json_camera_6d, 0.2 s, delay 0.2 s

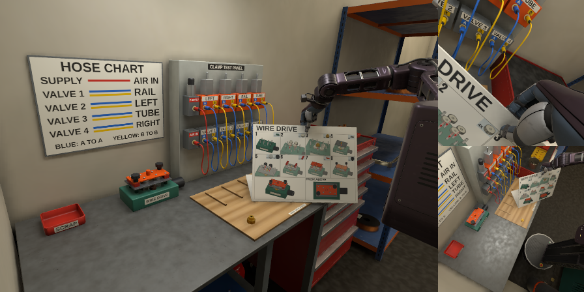R 345 -67 982, -4 95 30, -8 -30 95, 0, tips 11 33 104, 19 46 105, 6 45 106, -9 36 48, -19 35 43. Base. Camera 497, 4 -95 -30
{"arm": {"position": [0.345, -0.067, 0.982], "rotation": [-0.996, -0.015, -0.084, -0.075, -0.300, 0.951], "gripper": 0.000, "thumb": [0.011, 0.033, 0.104], "index": [0.019, 0.046, 0.105], "middle": [0.006, 0.045, 0.106], "ring": [-0.009, 0.036, 0.048], "little": [-0.019, 0.035, 0.043]}, "base": [0.000, 0.000, 0.000]}

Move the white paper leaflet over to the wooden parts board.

{"arm": {"position": [0.345, -0.064, 1.006], "rotation": [-0.996, -0.017, -0.084, -0.075, -0.303, 0.950], "gripper": 0.000, "thumb": [0.012, 0.038, 0.103], "index": [0.019, 0.043, 0.104], "middle": [0.005, 0.041, 0.104], "ring": [-0.009, 0.036, 0.049], "little": [-0.018, 0.034, 0.044]}, "base": [0.000, 0.000, 0.000]}
